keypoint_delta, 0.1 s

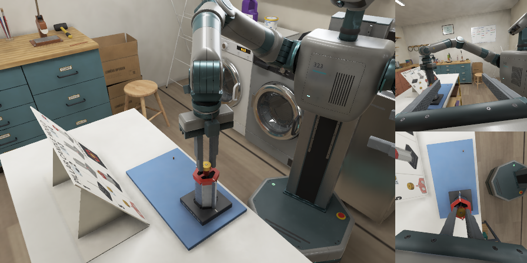R 19 528 594, 0 100 0, 93 0 37, 26. L 429 379 543, -70 7 71, 71 -5 70, 128. Base. Camera 1567, -1 58 82, 100 1 0

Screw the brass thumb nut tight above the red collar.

R501500500499501483501501518 L500500500500500500501500500 B500500500
